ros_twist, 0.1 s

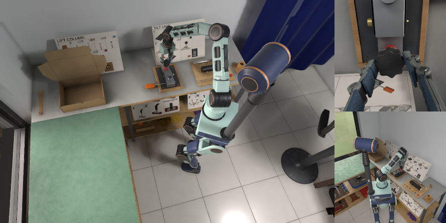R 444 -339 120, 1 -2 -100, 71 70 -1, 50. Base. Camera 188 743 1392, 9 -47 -88, -96 -29 6

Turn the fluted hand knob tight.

twist: {linear: {x: 0.000, y: 0.000, z: -0.009}, angular: {x: -0.02, y: -0.08, z: -1.99}}
gripper: {position: 0.038}
cmd_vel: {linear: {x: 0.000, y: 0.000}, angular: {z: 0.00}}
